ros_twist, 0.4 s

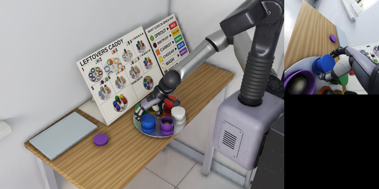R 439 24 61, 0 0 -100, 55 83 0, 66, tips 12 -1 104, 20 78 105, 5 78 105, -8 36 48. Base. Camera -252 727 950, 57 -55 -61, -70 -72 0

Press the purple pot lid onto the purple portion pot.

twist: {linear: {x: 0.048, y: 0.107, z: 0.076}, angular: {x: 0.00, y: 0.00, z: 0.11}}
gripper: {position: 0.081}
thumb: {thumb_x: 0.001, thumb_y: -0.004, thumb_z: 0.001}
index: {index_x: 0.000, index_y: 0.008, index_z: 0.000}
middle: {middle_x: 0.000, middle_y: 0.005, middle_z: -0.001}
ring: {ring_x: 0.000, ring_y: -0.003, ring_z: 0.010}
cmd_vel: {linear: {x: 0.000, y: 0.000}, angular: {z: 0.000}}
